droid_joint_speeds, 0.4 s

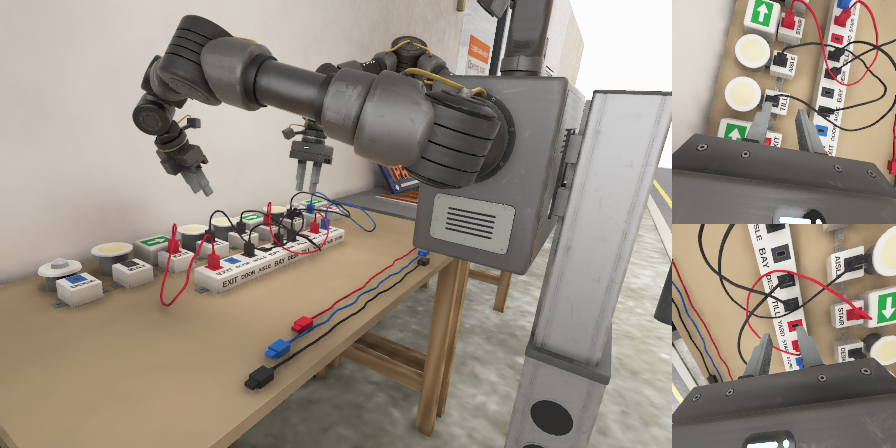R joints 119 11 -121 93 -53 28 85, 552 -67 185, 0 17 -99, 100 1 1, 34. L joints 105 18 -120 52 -51 51 52, 695 161 187, 1 -53 -85, -100 -1 0, 34. Torso joints 744. Base. Camera -102 756 400, 53 -80 -28, -82 -57 7

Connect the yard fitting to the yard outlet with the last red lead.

[0.02, 0.02, 0.02, 0.06, 0.00, -0.03, 0.04, 0.69, 0.02, 0.06, 0.06, 0.11, -0.02, -0.08, 0.02, 0.69, 0.000, -0.037, 0.000, 0.000]
